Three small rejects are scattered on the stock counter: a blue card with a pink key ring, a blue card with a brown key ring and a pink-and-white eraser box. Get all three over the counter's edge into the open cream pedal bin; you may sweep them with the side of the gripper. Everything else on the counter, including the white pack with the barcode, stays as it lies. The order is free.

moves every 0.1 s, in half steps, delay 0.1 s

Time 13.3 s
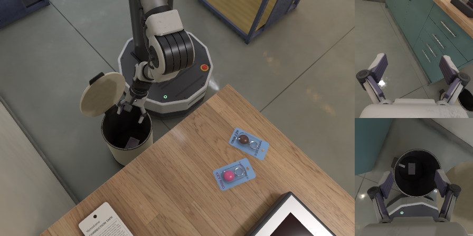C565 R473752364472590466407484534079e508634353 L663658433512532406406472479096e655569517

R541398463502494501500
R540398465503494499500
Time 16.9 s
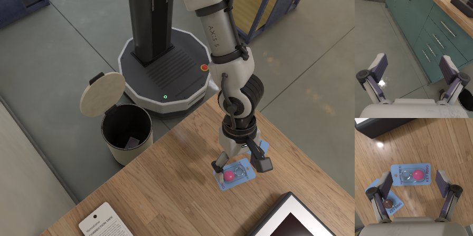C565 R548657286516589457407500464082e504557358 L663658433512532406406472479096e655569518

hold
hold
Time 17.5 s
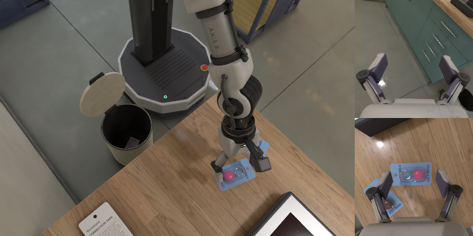C565 R548661286517589457407500464082e505558357 L663658434512532406406472479096e655569518

R498530504
R497516503
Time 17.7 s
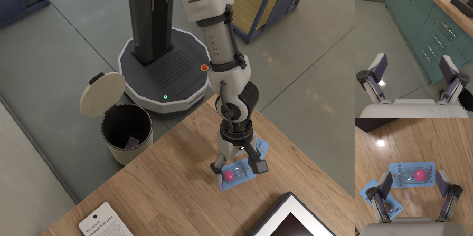C565 R549665286517589458407500463082e506561356 L663658433512532406406472479096e655569518

R497504503
hold
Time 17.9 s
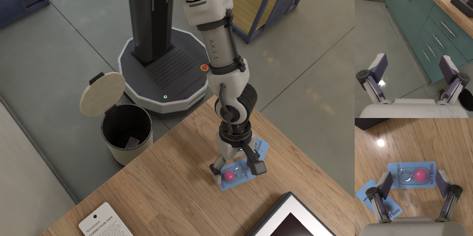C565 R549666286517589458407500463082e506562356 L663658433512532406406472479096e655569518

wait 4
R498496504
hold
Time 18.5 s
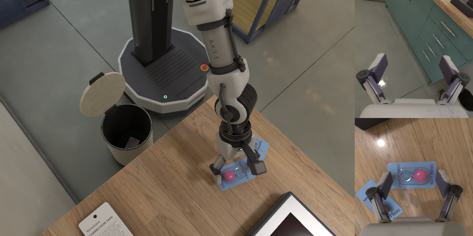C565 R549666287518589458407501463082e506562356 L663658433512532406406472479096e655569518

hold
hold
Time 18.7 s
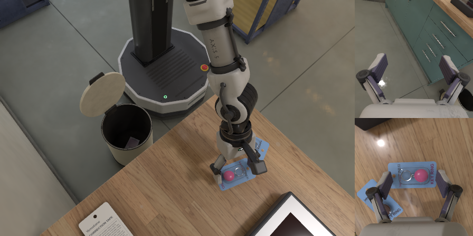C565 R549666287518589457407501463082e506562356 L663658433512532406406472479096e655569518

R497500503500500500473
hold
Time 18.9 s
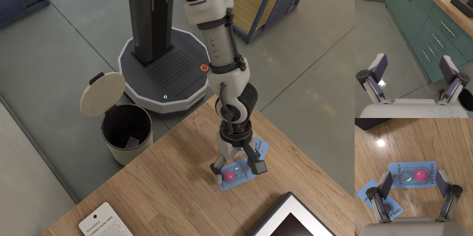C565 R549666287518589457407501463082e506562356 L663658433512532406406472479096e655569518

hold
hold
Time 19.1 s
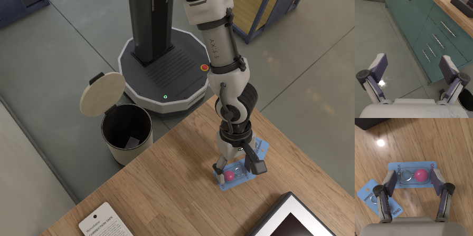C565 R549666287517589458407500463058e506562356 L663658433512532406406472479096e655569518

R497484501498502499500
R497456501495506496500
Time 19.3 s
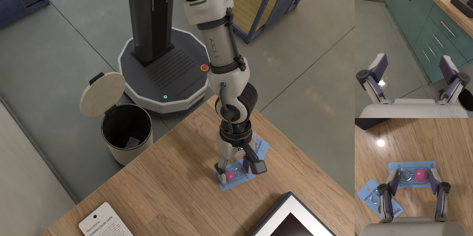C565 R549666287517589458407500463057e506562356 L663658434512532406406472479096e655569518

R488430513495510496500
R472416532499516497500
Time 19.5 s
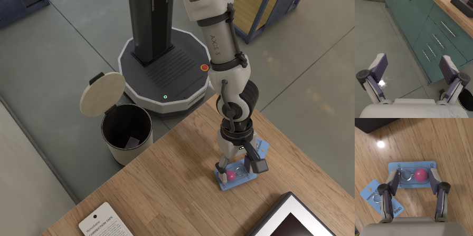C565 R549662286518588456406501465057e505559357 L664658433512532406406472479096e655569518

R453422552504522502500
R437440570509524506500
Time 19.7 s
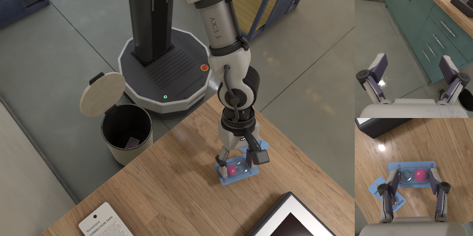C565 R547653289516587454405502470057e502552360 L663658433512532406406472479096e655569518

R428462583510526506500
R425476588510528508500
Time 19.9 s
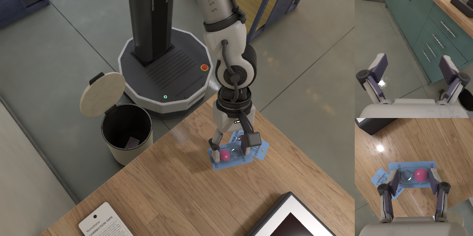C565 R541647296511589455402501478057e497544364 L663658434512532406406472479096e655569518

R425484590507528509500
R422486591505530509500
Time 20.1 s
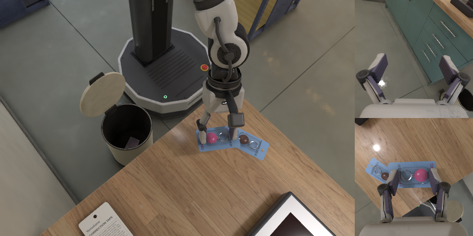C565 R533644305505590457401500488057e492538368 L663658434512532406406472479096e655569518

R421494593503530508500
R422506591503530510500
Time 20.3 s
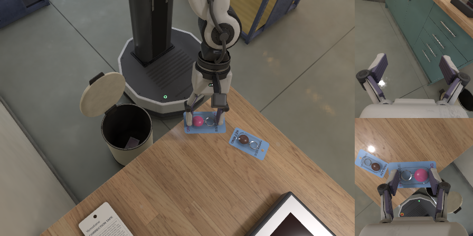C565 R526642315499591458400498498057e487533371 L663658433512532406406472479096e655569518

R424526586503530510500
R428546583504532510500
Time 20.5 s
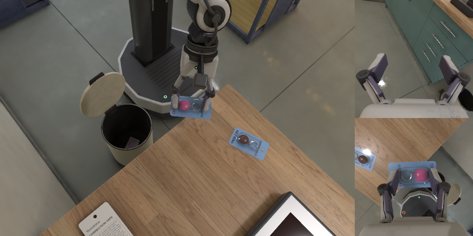C565 R518642324492591459400495508057e483530374 L663658434512532406406472479096e655569518

R437566571506530511500
R444584559507528509500
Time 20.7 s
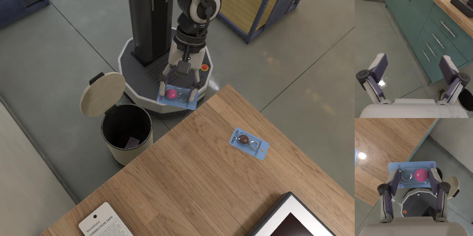C565 R511647333485591461402492519057e482530373 L663658434512532406406472479096e655569517

R453596546508526507500
R459604537509526506500
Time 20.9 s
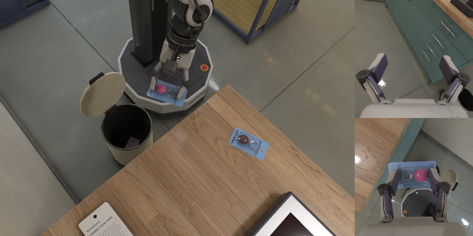C565 R505655339478591465405489529057e485535369 L663658434512532406406472479096e655569517

R465608529507526505500
R469608524505524504500
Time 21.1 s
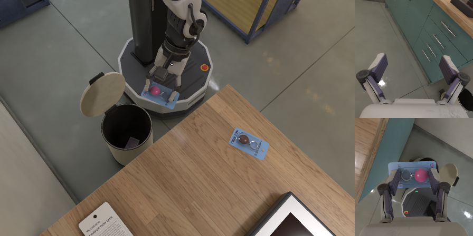C565 R501666343473591470408486538057e490542363 L663658433512532406406472479096e655569517

R469608522505522504500
R469608522502522505500
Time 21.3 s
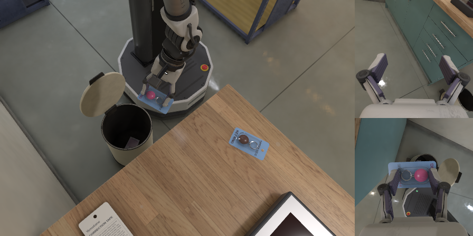C565 R498678345469591474413483545057e495552357 L663658433512532406406472479096e655569517

R468604521502520505500
R465604522502520505500
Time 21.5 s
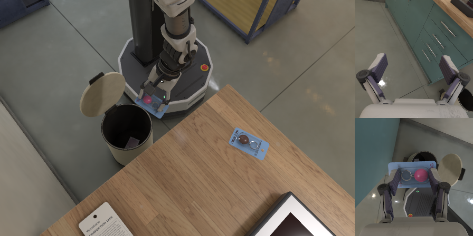C565 R495690347465591478417481552057e500563353 L663658433512532406406472479096e655569518

R462604524500518504500
R462604525500518504500
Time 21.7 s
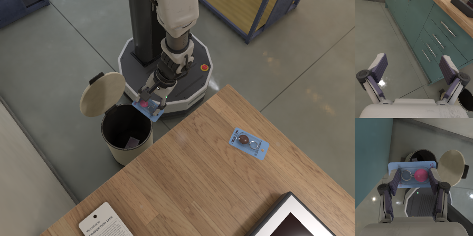C565 R491701349461590482422478558057e504574350 L663658434512532406406472479096e655569518

R463602528500516504500
R460600529498514506500
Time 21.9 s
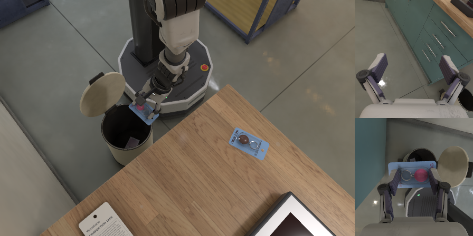C565 R487713352458590484426477563057e508587348 L663658433512532406406472479096e655569518

R459600531498514506500
R459600531498514506500
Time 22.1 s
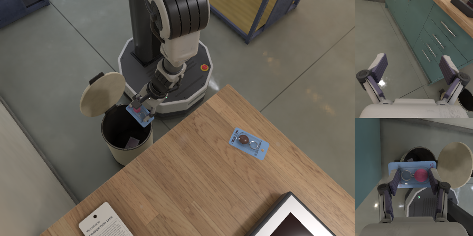C565 R483724355455588486430475567057e510599348 L663658433512532406406472479096e655569518

R458598530496512505500
R457598532497510503500
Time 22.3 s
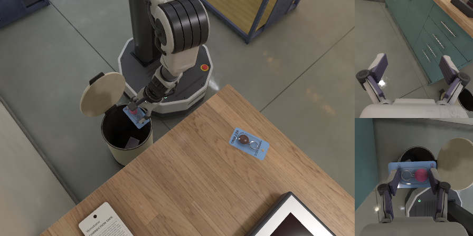C565 R479735358452587488435474571057e512611350 L663658434512532406406472479096e655569518

R457598537497508503500
R457598537495508502500
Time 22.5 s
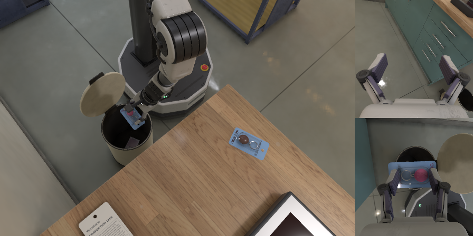C565 R474745362450586489438474574057e512623352 L663658434512532406406472479096e655569518

R458598535496506500500
R460598535494506500500
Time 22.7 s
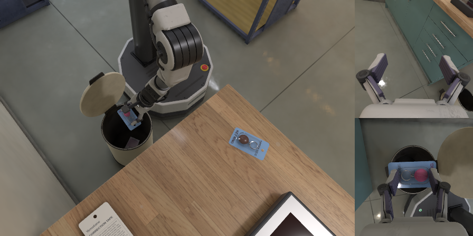C565 R470756365448585489441474577057e512634356 L663658434512532406406472479096e655569518

R462600534492504499500
R466602530493502497500
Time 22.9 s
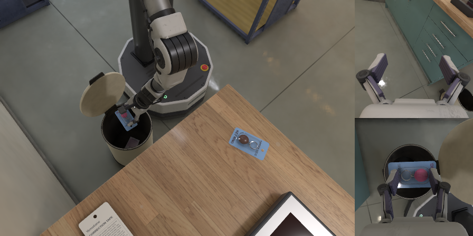C565 R466767369448584489443475578057e510646361 L663658434512532406406472479096e655569518

R472606525492502493500
R480608518489500489500
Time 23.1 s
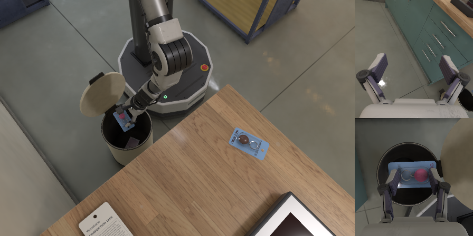C565 R462778372448584487444477580057e508657367 L663658434512532406406472479096e655569518

R487606510486498486500
R494604504484496481500
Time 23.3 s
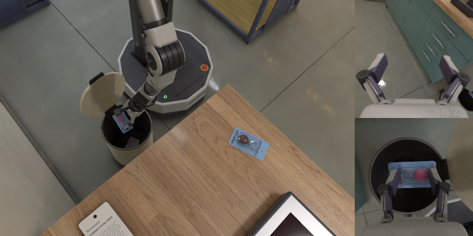C565 R460790375450585485444482581057e503667375 L663658434512532406406472479096e655569518

R500592500487494480500
R503574499489494480500
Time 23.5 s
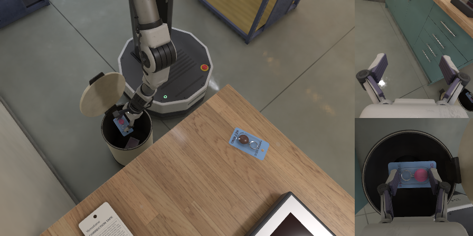C565 R459801375455587480442489581057e497677384 L663658434512532406406472479096e655569517

R503548497491494485521
R503522499495496491500
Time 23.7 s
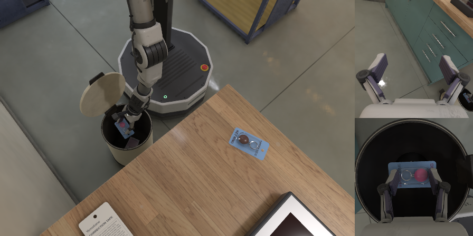C565 R459809375461589476440496580057e491683392 L663658434512532406406472479096e655569517

hold
hold
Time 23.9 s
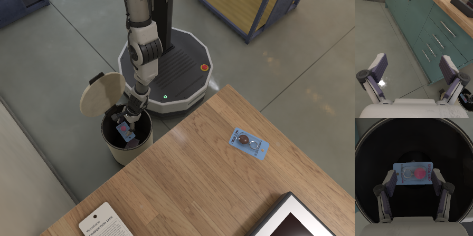C565 R459812375464590473439499579076e488686396 L663658434512532406406472479096e655569517

hold
hold
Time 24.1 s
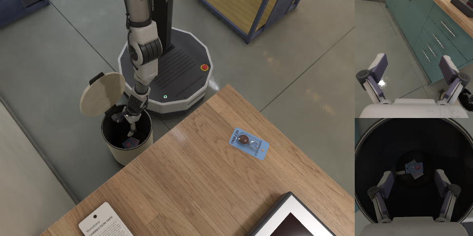C565 R459812375465590473439500579078e488686396 L664658433512532406406472479096e655569517

R498498499
hold
R498478499502502505500
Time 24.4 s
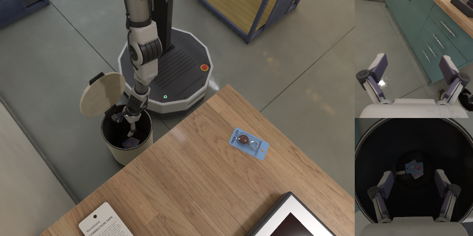C565 R459812375465590473439500579078e488686396 L663658434512532406406472479096e655569517

R497442501507506514500
R501408498511510520500
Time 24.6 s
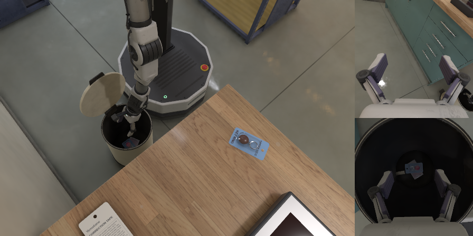C565 R459811375464589474439499579078e489685394 L663658434512532406406472479096e655569517

R502390496513512520500
R507384494512512518500
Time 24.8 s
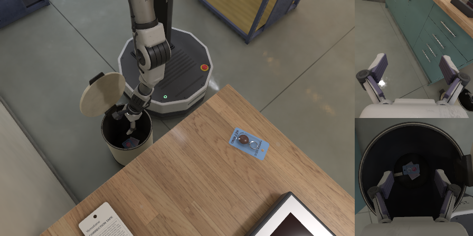C565 R459802375457588478442492581078e497677384 L663658433512532406406472478096e655569517

R515384491510510513500
R524386484507510509500
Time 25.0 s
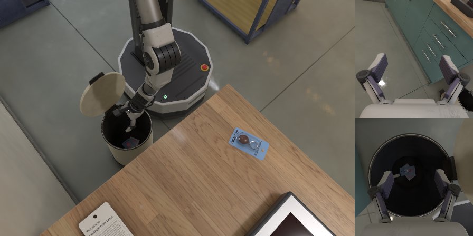C565 R460790374451586484446485583078e503667375 L664658433512532406406472479096e655569517

R532390479507508505500
R539394473506506502500
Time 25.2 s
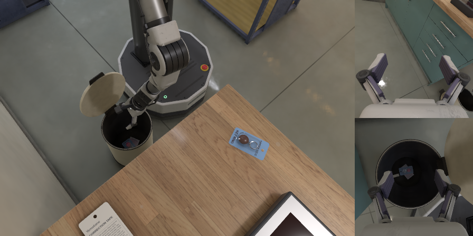C565 R463778373449585488449482584078e508657367 L663658433512532406406472479096e655569517

R544396470504504502500
R546398471502502501500
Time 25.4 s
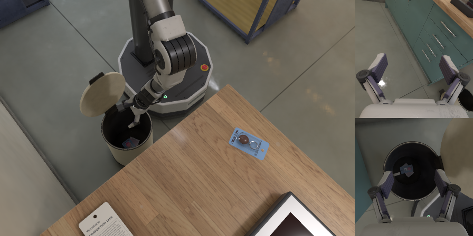C565 R467767370448585490451480585078e511645361 L663658433512532406406472479096e655569517

R546398471503502499500
R544398470503500499500
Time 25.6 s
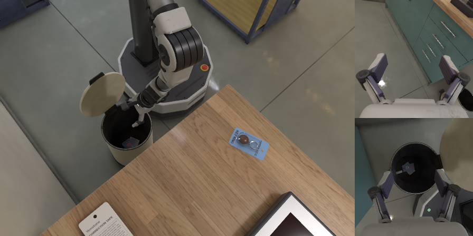C565 R472756367448585491451479585078e514634357 L663658433512532406406472479096e655569517

R544398472501498498500
R543398474500496496500
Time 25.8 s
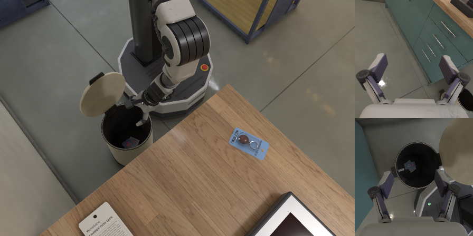C565 R477746363449586492451479585078e516623354 L663658433512532406406472479096e655569517

R545396475500496496500
R542394476501494498504
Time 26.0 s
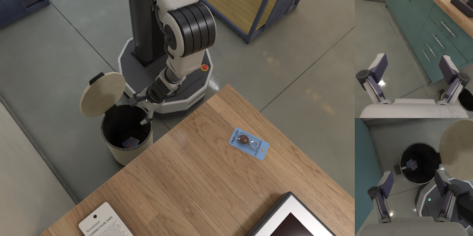C565 R482735360451587491450480584078e516611352 L663658433512532406406472479096e655569518

R539392477501494498500
R536394480499494497500
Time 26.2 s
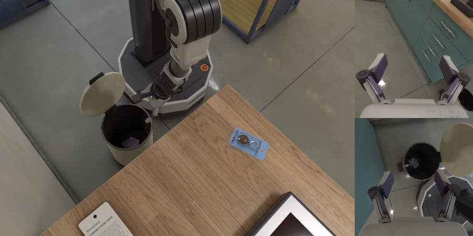C565 R487724358452587490447481583079e517599351 L663658433512532406406472479096e655569518

R535392482499492497500
R533390483499490497500
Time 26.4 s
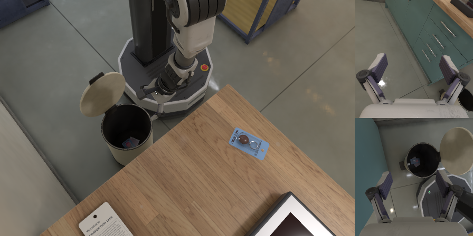C565 R491713355454588488445482582082e516587352 L663658433512532406406472479096e655569518

R530390484497490497500
R528390483496490498500
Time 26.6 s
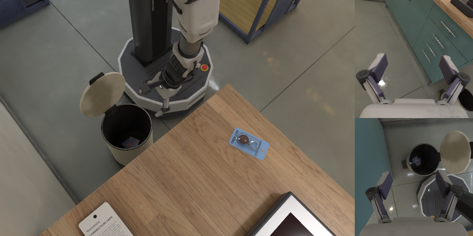C565 R495702354455588486442483580082e515575354 L663658433512532406406472479096e655569518

R528388483496490498500
R530388480494490498500
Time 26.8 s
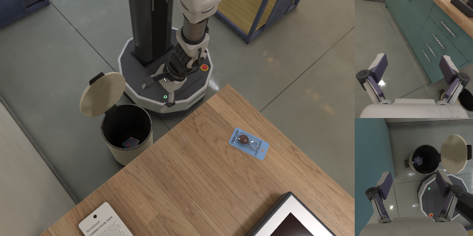C565 R498690352457589483439485578082e513564358 L663658433512532406406472479096e655569518

R531392476493490497500
R537396472493490497500
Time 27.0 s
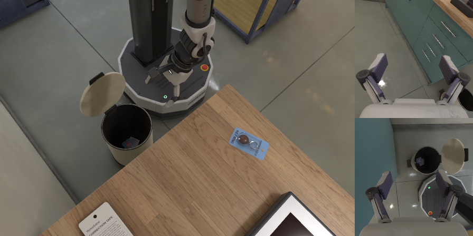C565 R502678350458589480436487576082e511552363 L663658434512532406406472479096e655569518

R544398466491488496500
R551408458491488496500
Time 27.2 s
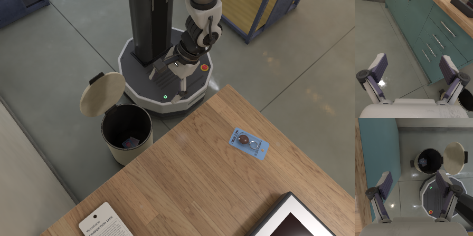C565 R506667347460589476433490574082e509543370 L663658434512532406406472479096e655569518

R562418449491488496500
R571434442491486494500
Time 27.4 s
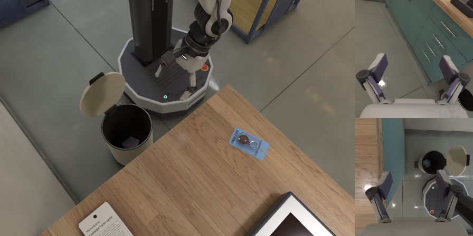C565 R511658343463588471430494571082e508536376 L663658434512532406406472479096e655569517

R580454435493486495500
R585474433495486496500
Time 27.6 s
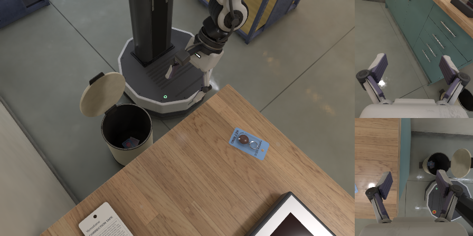C565 R519650337466588467426497567082e510533381 L663658434512532406406472479096e655569517

R588490432497484497500
R592500432498484495500
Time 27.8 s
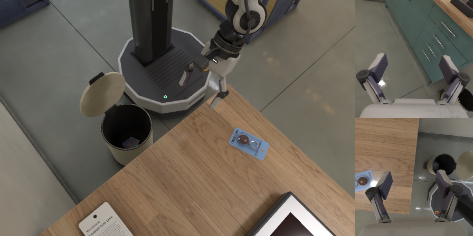C565 R528647329468588464423499564082e514535382 L664658434512532406406472479096e655569517

R592506434498484495500
R591510435498484495500
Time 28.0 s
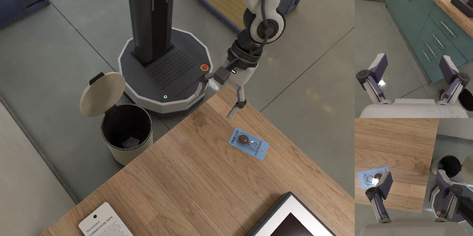C565 R538647322471588462420500559082e519539381 L664658434512532406406472478096e655569517

R587518440498486495500
R574532450502488496500
